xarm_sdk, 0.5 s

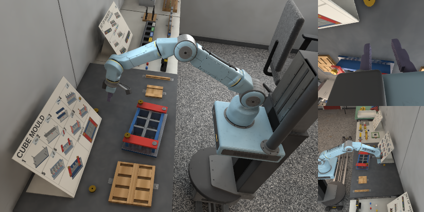R 758 43 107, 17 18 -97, 2 -98 -18, 38. Base. Camera 511 857 928, -1 -70 -71, -99 -8 10
arm.set_servo_cartesian([757.8, 43.1, 107.1, -169.4, -9.8, -0.5])
arm.set_gripper_position(453)
base.move(0.0, 0.0, 0.0)

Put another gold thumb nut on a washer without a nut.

arm.set_servo_cartesian([807.9, 55.5, 58.3, -179.8, -17.8, 45.1])
arm.set_gripper_position(460)
